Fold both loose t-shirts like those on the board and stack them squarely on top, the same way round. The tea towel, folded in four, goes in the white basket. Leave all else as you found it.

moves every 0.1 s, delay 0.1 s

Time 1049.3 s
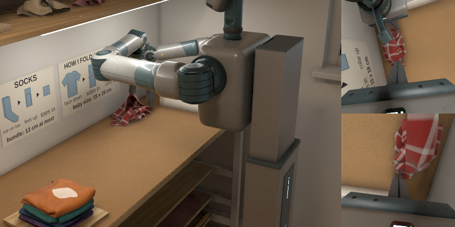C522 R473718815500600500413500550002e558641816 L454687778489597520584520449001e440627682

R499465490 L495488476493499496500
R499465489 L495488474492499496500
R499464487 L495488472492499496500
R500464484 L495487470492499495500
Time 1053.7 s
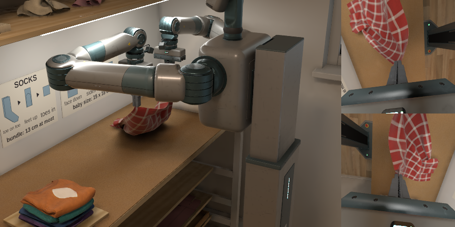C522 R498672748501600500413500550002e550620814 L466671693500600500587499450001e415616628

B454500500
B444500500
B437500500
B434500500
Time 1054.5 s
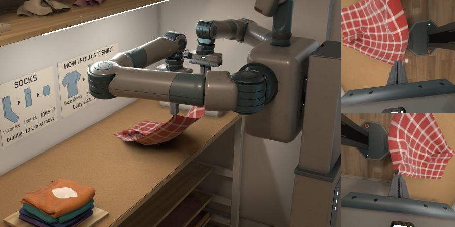C522 R540672725500600500413500550002e592620790 L508671670500600500587500450001e457616604

B456500499
B468500500
B481500500
hold
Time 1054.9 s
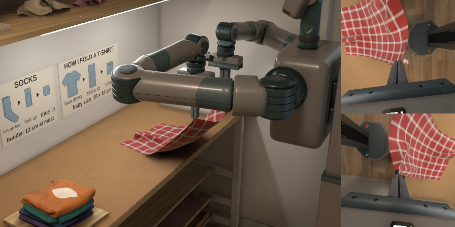C522 R555671716500600501413500550002e604620782 L522671661500600500587500450001e470617597

hold
hold
hold
hold
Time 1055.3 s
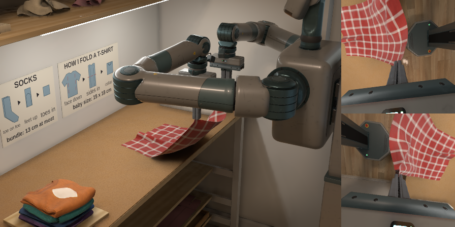C522 R554672717501600500413500550002e604620783 L522671662500600500587499450001e469617597

hold
hold
hold
hold
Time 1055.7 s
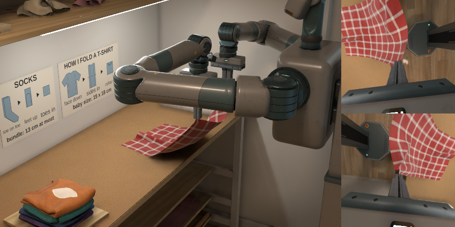C522 R555672716500600500413500550002e604620782 L523671661500600500586500450001e470616597

hold
hold
R501492499 L501493498
R501486499 L501486498
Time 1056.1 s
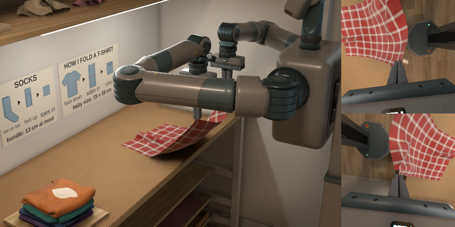C522 R555672716500600500413500550002e604620782 L522671661500600500587500450001e470616597

R501479499 L500479498
R501475499 L500475498e501475496
R501472500 L500473498e502466494
R501469500e502475499 L500470498e503465494
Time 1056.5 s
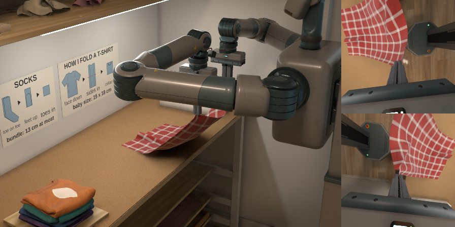C522 R555665717500600500413500550002e604615782 L522664661500600500587500450001e470609596

R502467500e504469498 L501468498e503472496
R501466500e504468498 L501466498e503477496
R501464500 L500464497
R501463500e503472496 L500464497
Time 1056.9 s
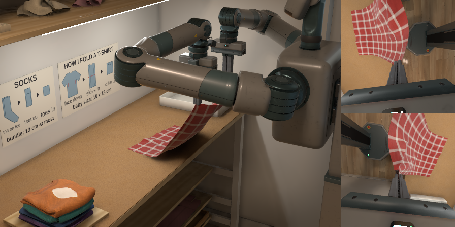C522 R555654717500600500413500550002e605605782 L522654661500600500586500450001e471599595

R501462500e506468495 L500463497e505474495
R501462500e506469495 L500463498e508465492
R502462499e506470494 L500463498e509464491
R502462499e507468493 L500463498
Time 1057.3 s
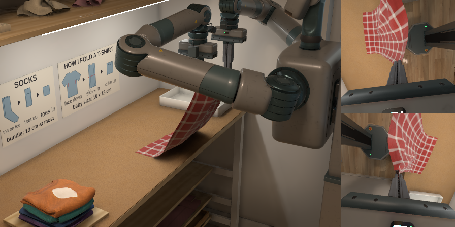C522 R555642718500600500413500550002e608594780 L522641660500600500586500450001e474588593

R501463500e507470493 L500463497
R501464500e505475493 L500464497
R501466500e506477493 L500466497e509476494
R501467500e507475492 L500468498e511471491
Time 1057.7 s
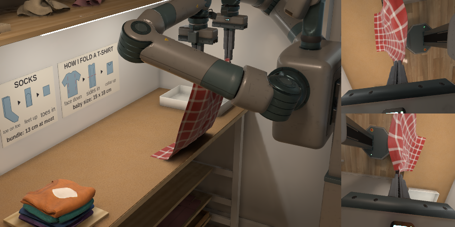C522 R556629718500600500413500550002e610584777 L522629660500600500587500450001e477579591

R501469500500500500500e506477493 L500470498e511473491
R501471499e504482494 L501473498
R501475499e505483494 L500476498
R500479499e507481493 L500480498e507486496
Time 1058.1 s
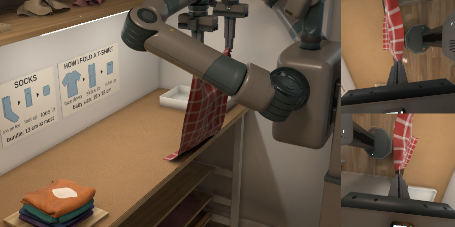C522 R556619718500600500413500550002e612577775 L522619660500600500587500450001e480571589

R500486499e506485494 L500486498e506488495
hold
hold
R501499499
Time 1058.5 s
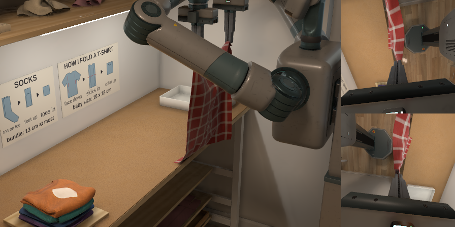C522 R556615718500600500413500550002e614573773 L522615659500600500586500450001e482568587

hold
hold
hold
hold
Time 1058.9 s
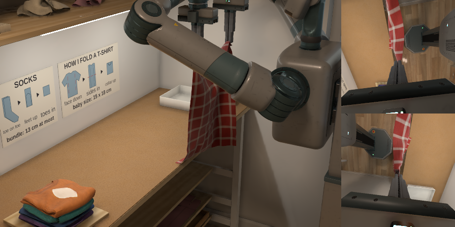C522 R556615718500600500413500550002e614573773 L521615659500600500587500450001e482568587

R502499499 L501500499
hold
hold
hold
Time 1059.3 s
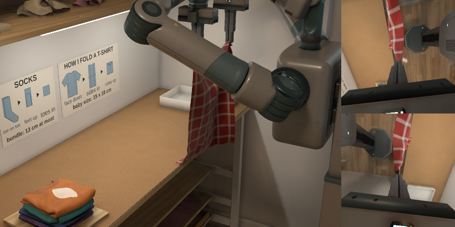C522 R556615718500600500413500550002e615573774 L522615660500600500587500450001e482568587

hold
hold
hold
hold
hold
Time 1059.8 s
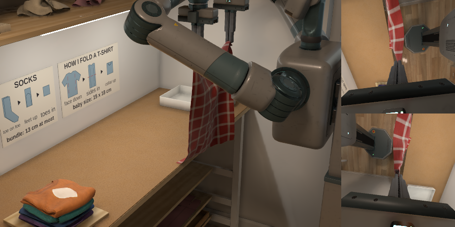C522 R556615718500600500413500550002e615573774 L522615660500600500587500450001e482568588

hold
hold
hold
hold
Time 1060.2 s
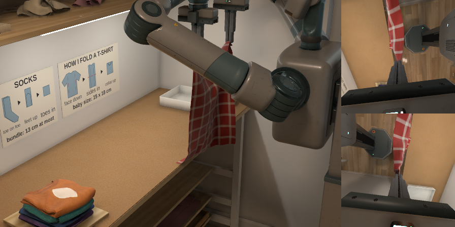C522 R556615719500600500413500550002e615573774 L522615660500600500587500450001e482568588

hold
hold
hold
hold
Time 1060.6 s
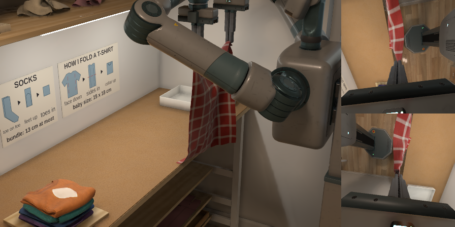C522 R556615718500600500413500550002e615573774 L522615660500600500587500450001e482568588

hold
hold
hold
hold
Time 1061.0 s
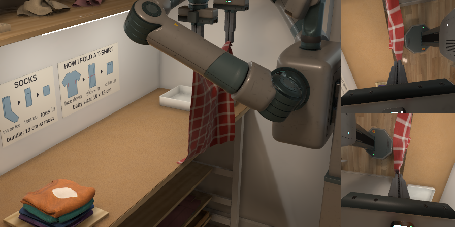C522 R556615718500600500413500550002e615573774 L522615660500600500587500450001e482568588

hold
hold
hold
hold
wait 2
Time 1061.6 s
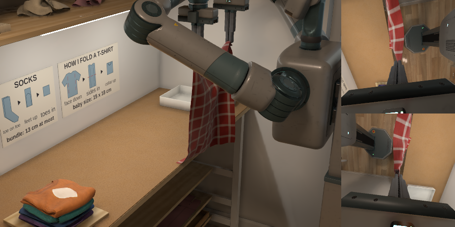C522 R556615718500600500413500550002e615573774 L522615660500600500587500450001e482568588

hold
hold
hold
R503498497 L504493497
R506497495 L507488495
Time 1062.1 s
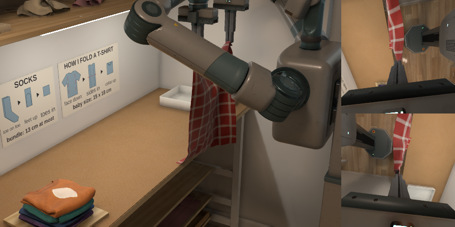C522 R556615718500600500413500550002e615573774 L522615660500600500587500450001e482568587

R510496494 L510481493
R512495493 L512479492
R511495493 L511479492
R510495494 L510482492
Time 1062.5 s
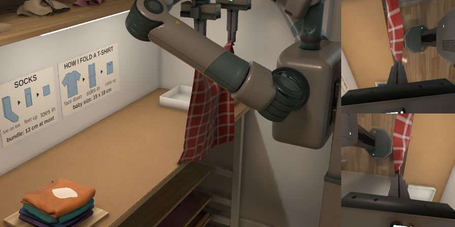C522 R559614717500600500413500550002e616572773 L525609658500600500586500450001e484564587

R506497495 L506488494
R503498497
hold
hold
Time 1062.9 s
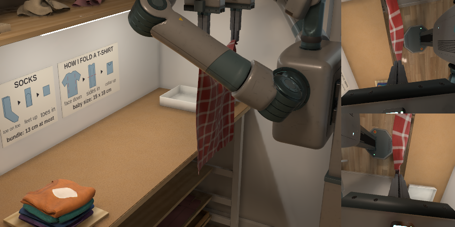C522 R561613716500600500413500550002e617572773 L526605656500600500587500450001e485562586

hold
hold
hold
hold
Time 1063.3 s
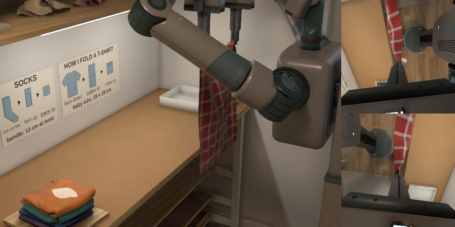C522 R561613716500600500413500550002e617572773 L526605656500600500587500450001e485562586

hold
hold
hold
hold
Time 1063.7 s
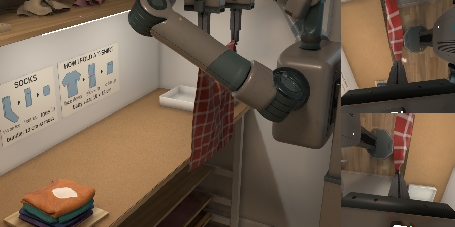C522 R561613716500600500413500550002e617572773 L526605656500600500587500450001e485562586

hold
hold
hold
R501507499 L500507499
